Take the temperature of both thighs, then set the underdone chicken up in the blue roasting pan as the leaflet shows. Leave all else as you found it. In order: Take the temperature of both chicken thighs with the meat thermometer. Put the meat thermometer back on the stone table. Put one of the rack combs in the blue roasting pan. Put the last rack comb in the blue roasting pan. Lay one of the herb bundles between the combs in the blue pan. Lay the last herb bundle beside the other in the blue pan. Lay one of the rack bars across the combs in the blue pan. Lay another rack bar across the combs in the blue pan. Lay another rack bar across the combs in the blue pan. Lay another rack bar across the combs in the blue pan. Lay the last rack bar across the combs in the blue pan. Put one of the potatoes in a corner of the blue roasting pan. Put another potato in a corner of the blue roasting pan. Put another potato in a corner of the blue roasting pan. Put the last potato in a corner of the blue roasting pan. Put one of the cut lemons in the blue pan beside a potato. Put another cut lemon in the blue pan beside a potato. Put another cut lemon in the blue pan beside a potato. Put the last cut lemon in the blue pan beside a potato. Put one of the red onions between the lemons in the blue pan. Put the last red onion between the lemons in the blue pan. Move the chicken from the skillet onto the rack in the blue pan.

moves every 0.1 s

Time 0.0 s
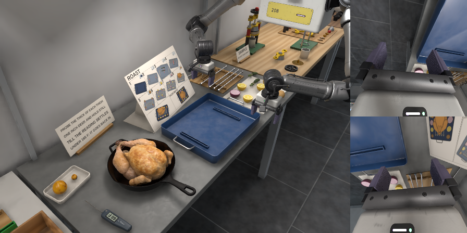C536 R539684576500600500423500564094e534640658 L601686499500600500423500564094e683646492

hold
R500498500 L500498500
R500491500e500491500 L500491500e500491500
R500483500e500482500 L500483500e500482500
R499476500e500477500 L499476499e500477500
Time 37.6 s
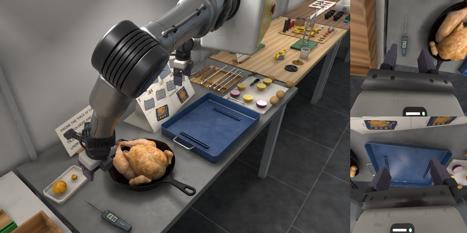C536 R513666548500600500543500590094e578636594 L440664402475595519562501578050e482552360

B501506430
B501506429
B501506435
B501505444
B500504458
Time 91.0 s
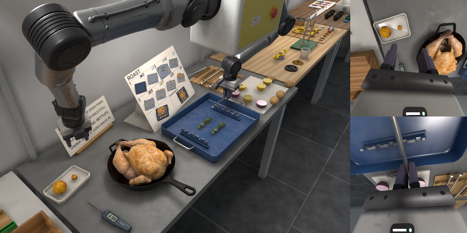C536 R570699557500600500423500564007e633614596 L417664436482595525581501558050e446552384

R486500444500501500500
R486500443
R486500443
R486500444
R486499444
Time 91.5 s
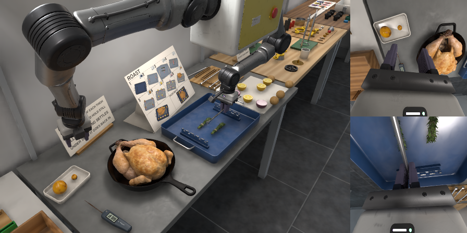C536 R563699528500600500423500564007e626630578 L417664436482595525581501558050e446552384

R487502446500501500500
R489514456
R492525470e484514476
R496527486
R499523497
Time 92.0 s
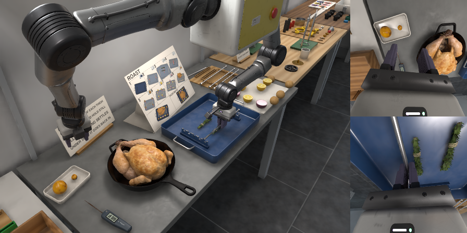C536 R558709511500600500424500565007e618639563 L417664436482595525581501558050e446552384

R501516500
R500509500
hold
hold
R501500501
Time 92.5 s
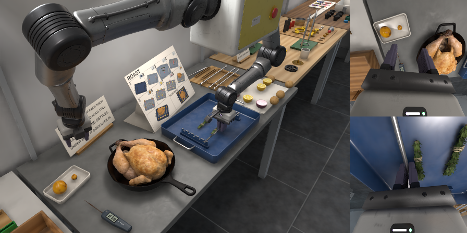C536 R559712511500600500424500565007e617640562 L417664436482595525581500558050e446552384

hold
hold
R500500500500500500513
hold
hold
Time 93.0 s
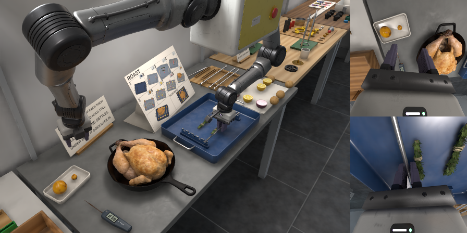C536 R559712511500600500424500565016e617640562 L417664436482595525581500558050e446552384

hold
R500497500
R500481500
R501465503
R505466519
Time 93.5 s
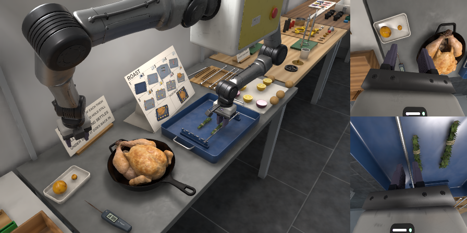C536 R559703512500600499424500565020e619639563 L417664436482595525581500558050e446552384

R509478537
R511490551
R512496555500499500500
R513498555
R513498555
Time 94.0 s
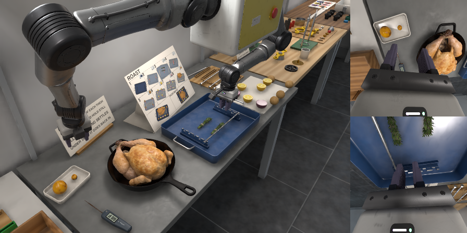C536 R565699538500600500423500564020e627628582 L417664436482595525581500558050e446552384

R512498555
R512499555
R512499555501499500500
R513498555
R513498555
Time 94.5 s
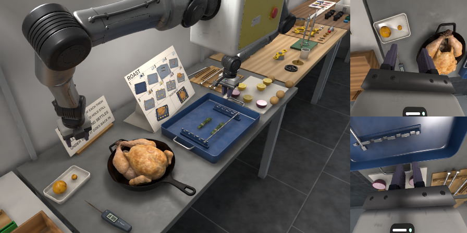C536 R571698567500600500423499563020e633612598 L417664436482595525581500558050e446552384

R513498555
R512499555
R512498554500499500500
R513498554
R513498555
